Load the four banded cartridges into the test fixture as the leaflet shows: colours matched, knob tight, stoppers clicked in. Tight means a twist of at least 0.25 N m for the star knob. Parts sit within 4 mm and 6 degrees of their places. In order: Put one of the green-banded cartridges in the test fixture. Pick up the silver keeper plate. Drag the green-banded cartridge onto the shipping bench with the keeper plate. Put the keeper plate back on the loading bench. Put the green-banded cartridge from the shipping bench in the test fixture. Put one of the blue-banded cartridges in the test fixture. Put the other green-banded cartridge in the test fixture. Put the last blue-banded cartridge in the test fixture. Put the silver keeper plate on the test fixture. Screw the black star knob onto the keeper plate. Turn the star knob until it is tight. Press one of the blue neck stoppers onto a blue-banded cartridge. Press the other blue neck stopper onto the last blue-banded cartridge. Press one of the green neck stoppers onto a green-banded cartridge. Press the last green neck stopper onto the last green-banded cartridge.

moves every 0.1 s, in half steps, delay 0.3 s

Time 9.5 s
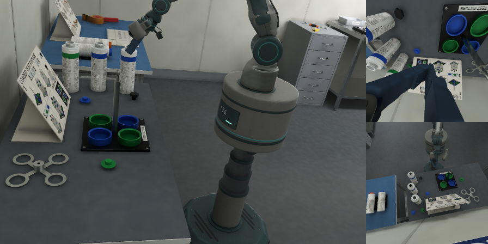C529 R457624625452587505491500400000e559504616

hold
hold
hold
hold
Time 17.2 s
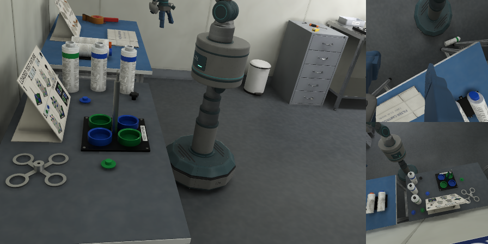C529 R486648853506600496442500419090e532511819

R491510446501488502500
R490514425501482502500
R490518416502478504500
R491522404502476504500
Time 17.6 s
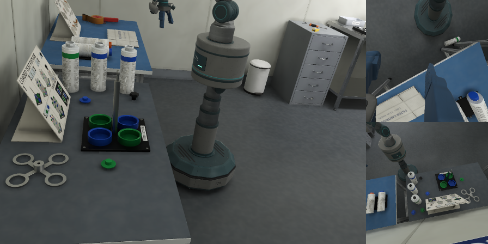C529 R485649849506600496444500417090e531511817

R495524395499474503500
R502526390499472503500
R508528389499472503500
R514530388500470504500
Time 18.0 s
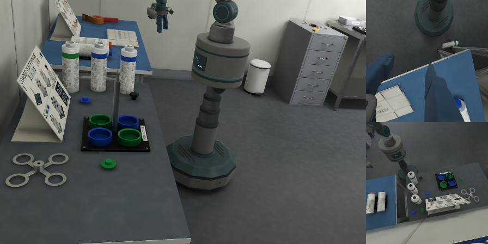C529 R482654830505600499458501409070e526510808

R518532391500470504500
R524534395497470504500
R529538396496470502500
R535542398498470501500
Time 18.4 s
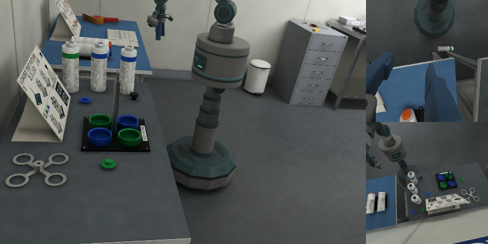C529 R483660806503600501479501402070e522511796

R537546399498468501500
R540552405498468501500
R541558411498470501500
R540566418498472501500
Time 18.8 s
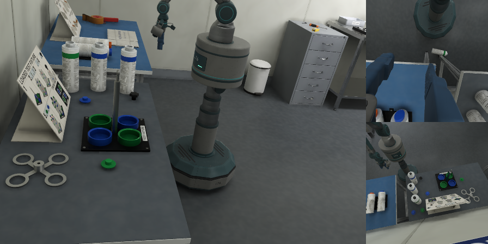C529 R489670784502600501502501400070e515515782

R539576425497472499500
R538584432499472498500
R534590439500474500500
R531596449500474500500
